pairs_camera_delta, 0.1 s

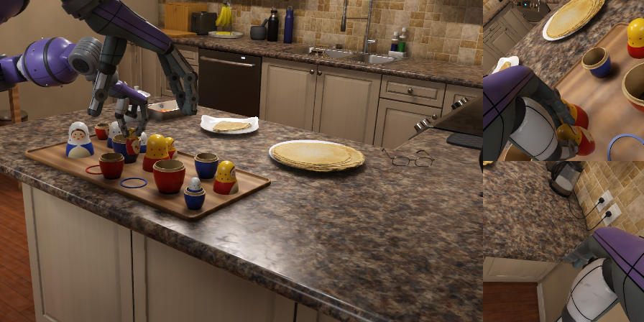R -131 -73 697, -4 94 33, 93 -8 35, 96, tips 15 -12 123, 21 106 124, 4 106 125, -13 107 122. L -278 -76 1365, -4 94 33, -79 17 -58, 15, tips 15 -29 124, 24 -59 125, 7 -59 125, -10 -43 56. Base. Camera 523, 4 -94 -33

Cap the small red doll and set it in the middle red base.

R: position x=+0 y=+0 z=+0 | L: position x=-22 y=-36 z=+39 rotation rx=+0.1 ry=-3.3 rz=-1.2 grip=-15 thumb thumb_x=+1 thumb_y=-14 thumb_z=-4 index index_x=-1 index_y=+5 index_z=-2 middle middle_x=-1 middle_y=+9 middle_z=-4 ring ring_x=+0 ring_y=+0 ring_z=+0 | base forward=+0 left=+0 turn_left=+0.0
